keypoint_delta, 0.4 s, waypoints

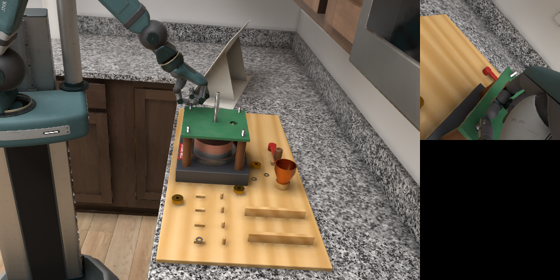R -18 478 1050, 0 100 0, 99 0 13, 3, tips 18 33 107, 19 58 108, 6 44 65. Base. Camera 1556, 4 49 87, 100 -8 0

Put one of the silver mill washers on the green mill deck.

R499505499505500503496500502t501504498i500497498m500500500 B500500501
